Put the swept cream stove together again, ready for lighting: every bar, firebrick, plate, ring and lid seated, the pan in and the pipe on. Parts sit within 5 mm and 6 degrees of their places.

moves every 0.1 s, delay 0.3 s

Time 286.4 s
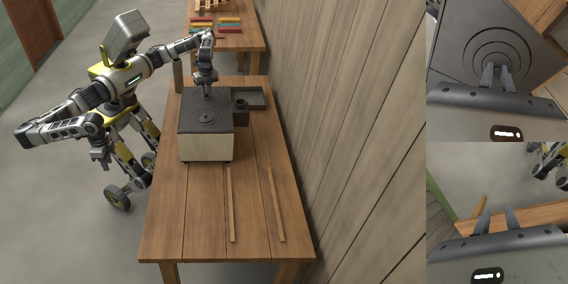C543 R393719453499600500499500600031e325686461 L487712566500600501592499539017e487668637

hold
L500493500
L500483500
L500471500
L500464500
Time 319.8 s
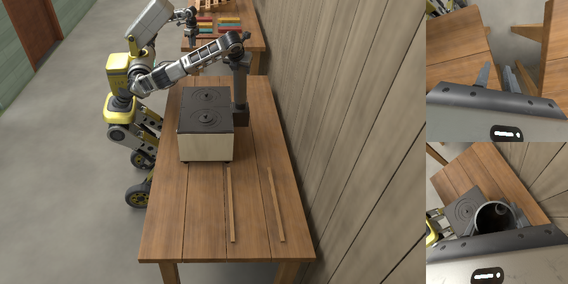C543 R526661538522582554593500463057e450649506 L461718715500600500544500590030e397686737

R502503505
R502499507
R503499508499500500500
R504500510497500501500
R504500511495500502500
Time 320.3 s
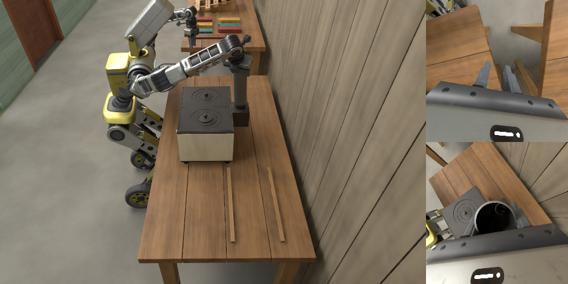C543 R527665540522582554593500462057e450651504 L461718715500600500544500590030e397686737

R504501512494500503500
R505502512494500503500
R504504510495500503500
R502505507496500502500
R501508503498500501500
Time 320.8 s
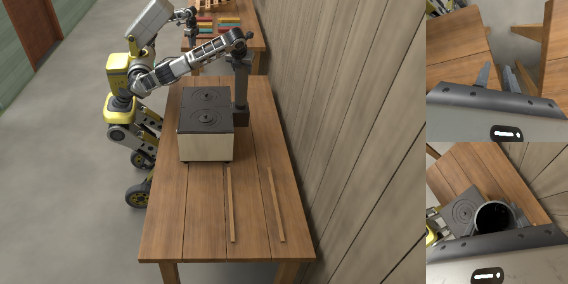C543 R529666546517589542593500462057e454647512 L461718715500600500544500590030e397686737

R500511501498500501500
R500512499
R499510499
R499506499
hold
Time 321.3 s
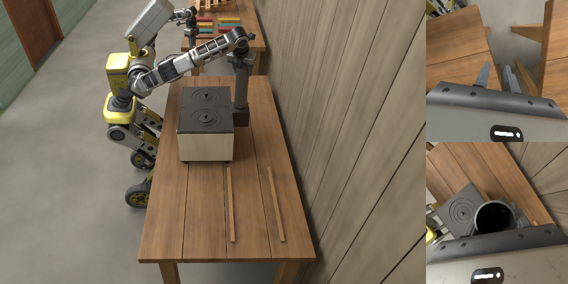C543 R530671547516591539593500462057e456647513 L461718715500600500544500590030e397686737

hold
R500500500500500500523
hold
hold
hold
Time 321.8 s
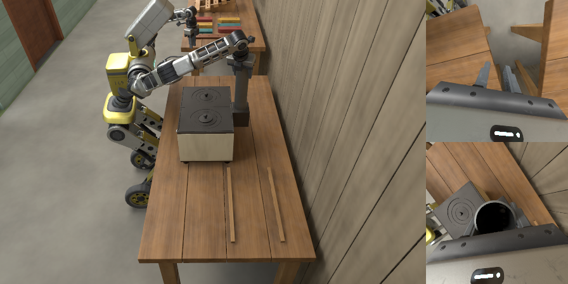C543 R530672547516591539593500462080e455648511 L461718715500600500544500590030e397686737

R500499499
R498491496
R497483494
R498478496
R500474498499500499500
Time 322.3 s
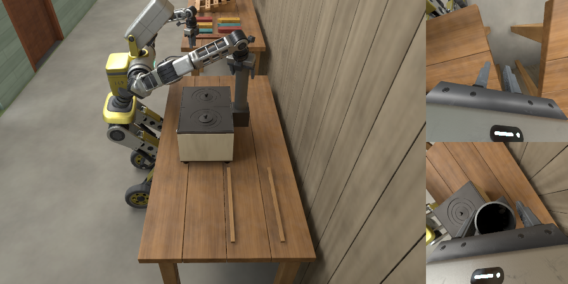C543 R529670546516591539593500462080e455648512 L461718715500600500544500590030e397686737

R501464499498501494500
R499457497497502491500
R482471487499501496500
R465494475501500503510
R457514467502499506500
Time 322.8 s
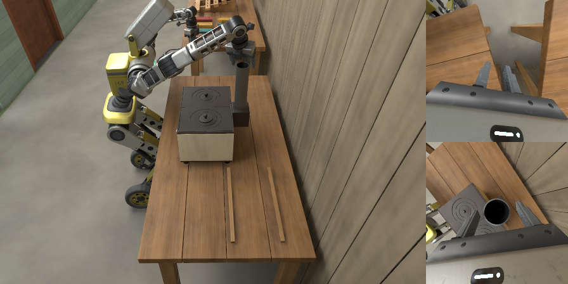C543 R529653544523590536592492461080e455642519 L461718715500600500544500590030e397686737

R456524468502498506500
R459526471501499504500e471529456
R465524474500500502500e477532463
R474518481e485528474
R483512488
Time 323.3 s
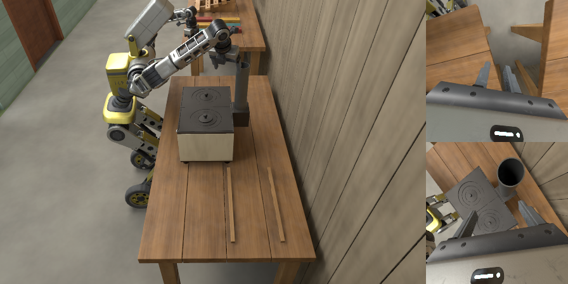C543 R508659529517591539592499462090e440650498 L461718715500600500544500590030e397686737

R491506494
R497502498
hold
hold
hold
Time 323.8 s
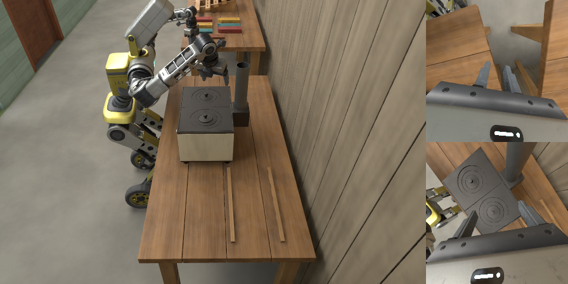C543 R499665523516591538592500462090e434659489 L461718715500600500544500590030e396686737

R497504500497500501500
R494510499493501502500
R491524499490502503500
R488540499487502504460
R486551498485502504460
R485554498485503503460e496527489
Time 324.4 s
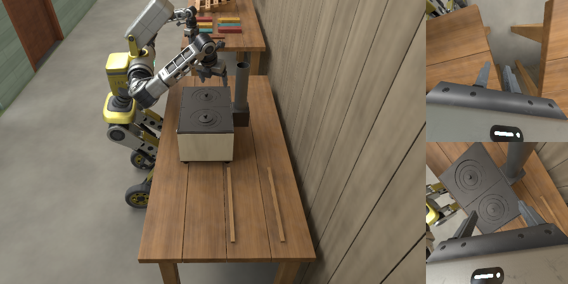C543 R497671523514595529592499461090e433660488 L461718715500600500544500590030e396686737

R486550498486503503479
R488543499487502503500
R491532500490501503500
R494521500494501502500
R497511499
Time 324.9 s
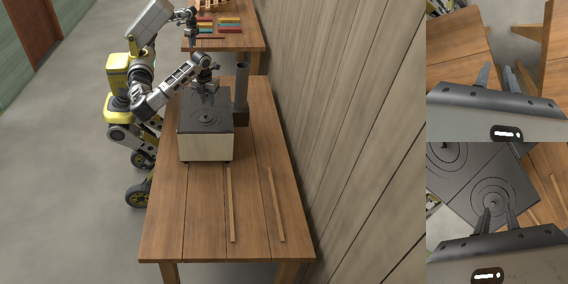C543 R489700522509600500590492458030e431673483 L461718715500600500544500590030e396686737

hold
hold
hold
R499508500499500500500
R499516501499500499500
R500518500499500499500
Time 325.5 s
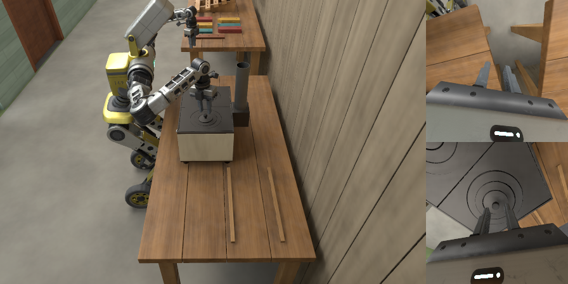C543 R488704521507600497590492457030e430675482 L461718715500600500544500590030e396686737

R500515500
R500509500
hold
hold
R500500500500500500470
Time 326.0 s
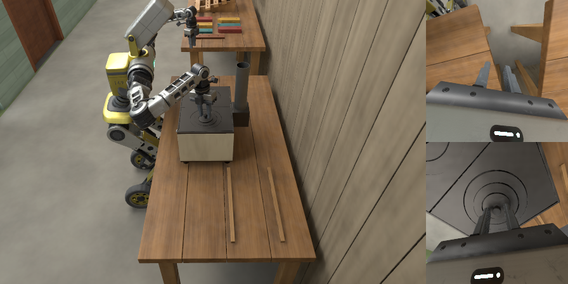C543 R488711522508600495590490457030e429678481 L461718715500600500544500590030e396686737

hold
hold
hold
hold
R499500501
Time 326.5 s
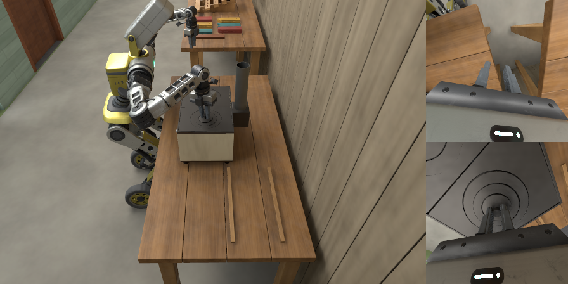C543 R488711522508600495590490457017e429678481 L461718715500600500544500590030e396686737

R498500501
R498501501501500502500
R498502501503500505500
R499503500503500506500
R500503500503500505500
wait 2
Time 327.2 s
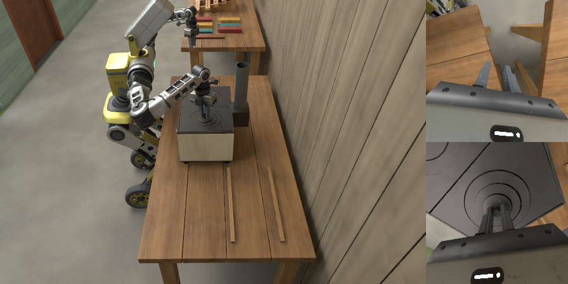C543 R487712522503600498590497457017e430678482 L461718715500600500544500590030e396686737

hold
R501501499
R502500499500500500512
R502500499
hold
hold
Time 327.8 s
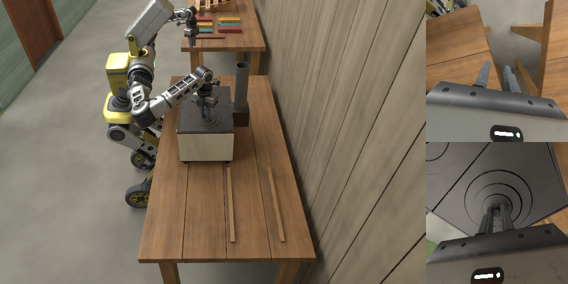C543 R487712522500600500590499457018e431677482 L461718715500600500544500590030e396686737

R500498500
R500489500
R501478500501500500500
R504467500503499499500
R507459501507499497540e502483505
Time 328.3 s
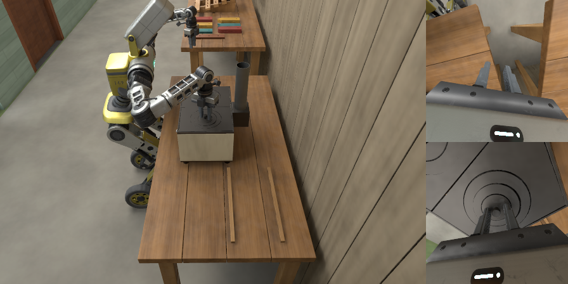C543 R488710522500600500590500457029e431676482 L461718715500600500544500590030e396686737

R511453501511498495540
R514450501514498493540
R515451502515498493531
R514454502514498493500
R512464501511498494500
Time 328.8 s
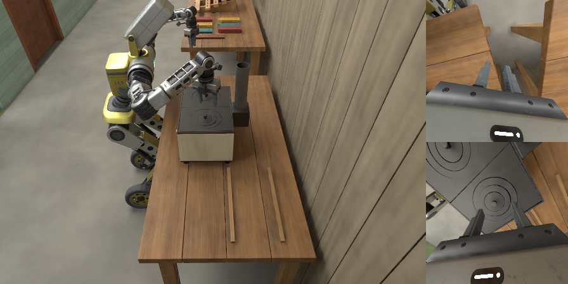C543 R493687522507598516591500459069e433669485 L461718715500600500544500590030e396686737

R508476500508499496500
R504489500
hold
hold
hold
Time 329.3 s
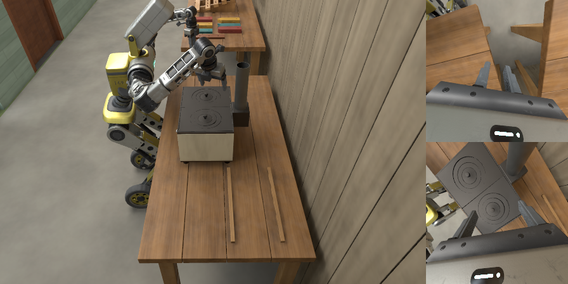C543 R498670522515593534592499461090e435663488 L461718715500600500544500590030e396686737

hold
R500500500
hold
R500501500
hold
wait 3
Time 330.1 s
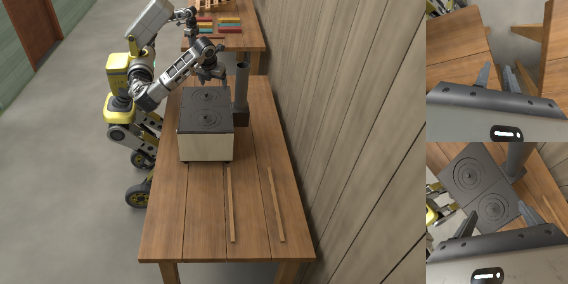C543 R498671522515593533592499461090e435663488 L461718715500600500544500590030e396686737

hold
hold
hold
hold
hold
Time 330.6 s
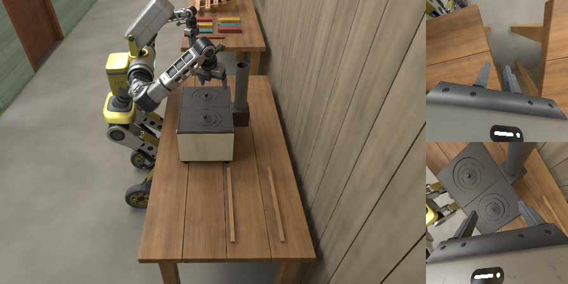C543 R498671522515593533592499461090e435663488 L461718715500600500544500590030e396686737

hold
hold
hold
hold
hold
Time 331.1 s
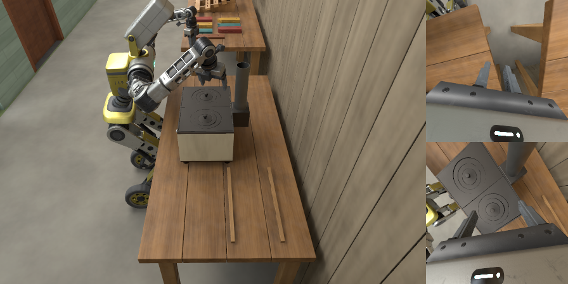C543 R498671522515593533592499461090e435663488 L461718715500600500544500590030e396686737

done
